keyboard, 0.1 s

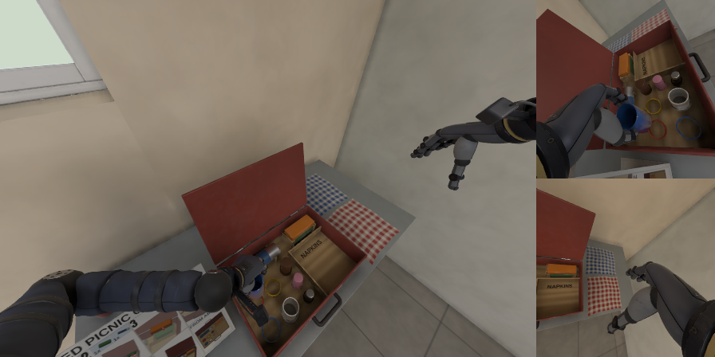R 394 264 334, 0 100 0, -5 0 100, 96, tips 15 -12 123, 21 106 124, 4 106 125, -13 107 122, -28 104 102. L -42 601 197, 0 100 -1, -52 -1 -85, 48, tips 15 -15 124, 25 -78 125, 5 -78 126, -10 -43 56, -22 -42 51. Base. Head -3 42. Camera 827, 0 67 75, 100 0 0

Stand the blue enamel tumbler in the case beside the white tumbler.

L> d10 f18 s13 q2 x15
